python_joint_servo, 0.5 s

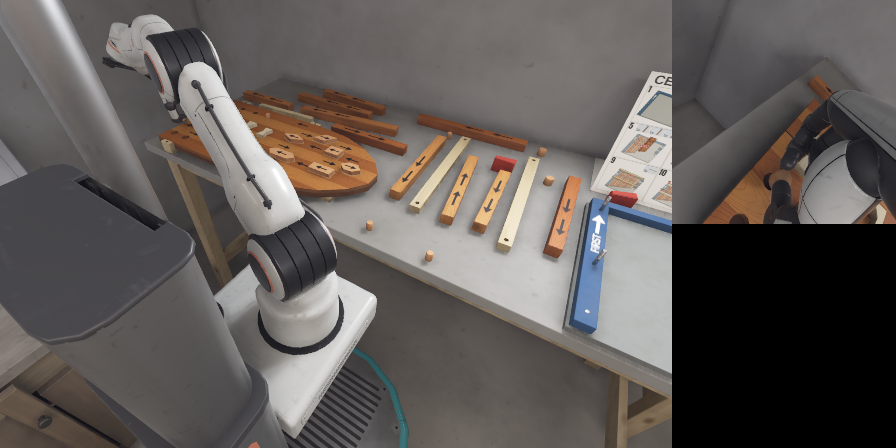R joints -73 45 57 -56 71 52, 392 717 919, 1 1 -100, 97 26 1, 5, tips 24 47 155, 26 84 157, 9 64 90, -15 61 80, -31 60 73. Torso joints 421. Base. Camera -196 -256 1409, 60 41 -69, 55 -83 -1
arm.servo_j([-1.267, 0.793, 0.997, -0.973, 1.237, 0.901])
arm.gripper.move(0.005)
arm.move_thumb(0.024, 0.047, 0.155)
arm.move_index(0.026, 0.084, 0.157)
arm.move_middle(0.009, 0.064, 0.090)
arm.move_ring(-0.015, 0.061, 0.080)
arm.move_little(-0.031, 0.060, 0.073)
torso.move(0.421)
base.move(0.000, 0.000, 0.000)

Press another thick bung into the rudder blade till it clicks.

arm.servo_j([-1.263, 0.811, 0.989, -0.972, 1.223, 0.910])
arm.gripper.move(0.000)
arm.move_thumb(0.024, 0.051, 0.153)
arm.move_index(0.026, 0.079, 0.155)
arm.move_ring(-0.015, 0.061, 0.081)
arm.move_little(-0.031, 0.060, 0.072)
